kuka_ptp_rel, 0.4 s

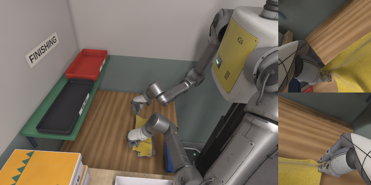R joints 2 14 -46 105 -17 -80 73, 470 -104 104, -4 14 -99, 93 -37 -9, 0, tips 18 47 135, 25 57 137, 6 50 133, -11 51 131. L joints 25 36 -79 110 -5 -79 88, 462 119 101, -4 7 -100, -100 -2 4, 0, tips 17 -43 136, 18 -57 136, 7 -48 68, -11 -46 60. Torso joints 937. Base. Camera 437 574 885, 3 -75 -66, -100 -8 4

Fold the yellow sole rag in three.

L: PTP_REL {A1 1.72, A2 -0.74, A3 -1.65, A4 -0.55, A5 0.66, A6 -2.35, A7 -3.59}
L: SET_thumb({thumb_x 0.0, thumb_y 0.9, thumb_z 0.1})
